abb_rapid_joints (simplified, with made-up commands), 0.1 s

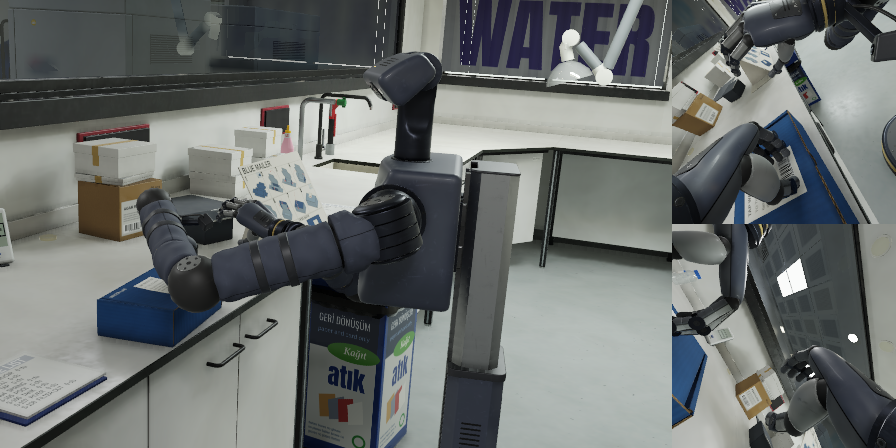R joints 18 25 -51 138 -62 -92 28, 469 -199 180, 65 -61 -45, 63 10 77, 60, tips 15 9 124, 21 84 125, 4 84 125, -12 85 121, -27 87 109. L joints 70 20 -66 84 92 -72 -37, 524 -36 93, 0 -3 -100, 7 100 -3, 31, tips 17 -24 125, 21 -69 125, 4 -70 125, -12 -70 122, -27 -72 109. Torso joints 720. Base. Camera -36 1468 622, 15 -96 -23, -98 -17 6
T_ROB_R: MoveAbsJ [17.7,25.0,-50.7,138.3,-62.1,-92.3,27.9], v10, fine, tool0;
T_ROB_R: g_MoveTo 59.8;
T_ROB_R: Set_thumb [14.9,9.2,124.3];
T_ROB_R: Set_index [21.1,83.7,124.9];
T_ROB_R: Set_middle [3.9,84.4,125.1];
T_ROB_R: Set_ring [-12.5,84.9,121.4];
T_ROB_R: Set_little [-27.4,86.5,109.1];
T_ROB_L: MoveAbsJ [69.8,19.8,-66.4,84.2,91.7,-72.2,-37.0], v10, fine, tool0;
T_ROB_L: g_MoveTo 30.8;
T_ROB_L: Set_thumb [17.0,-23.7,124.5];
T_ROB_L: Set_index [20.6,-69.1,125.3];
T_ROB_L: Set_middle [4.2,-69.8,125.3];
T_ROB_L: Set_ring [-12.1,-69.8,121.7];
T_ROB_L: Set_little [-27.1,-71.6,109.2];
Set_torso [720.4];
Set_base [0.0,0.0,0.0];

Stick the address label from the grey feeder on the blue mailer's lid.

T_ROB_R: MoveAbsJ [17.7,24.9,-50.8,138.4,-62.3,-92.4,27.7], v10, fine, tool0;
T_ROB_R: g_MoveTo 59.5;
T_ROB_R: Set_thumb [15.0,9.3,124.3];
T_ROB_R: Set_index [21.0,83.9,124.9];
T_ROB_R: Set_middle [4.0,83.9,125.0];
T_ROB_R: Set_ring [-12.5,85.1,121.4];
T_ROB_R: Set_little [-27.2,86.8,109.6];
T_ROB_L: MoveAbsJ [71.5,21.2,-64.6,86.5,92.7,-73.6,-34.5], v150, fine, tool0;
T_ROB_L: g_MoveTo 34.0;
T_ROB_L: Set_thumb [17.3,-20.2,124.5];
T_ROB_L: Set_index [20.6,-73.7,125.3];
T_ROB_L: Set_middle [4.3,-73.9,125.4];
T_ROB_L: Set_ring [-12.1,-74.3,121.7];
T_ROB_L: Set_little [-27.1,-76.0,109.2];
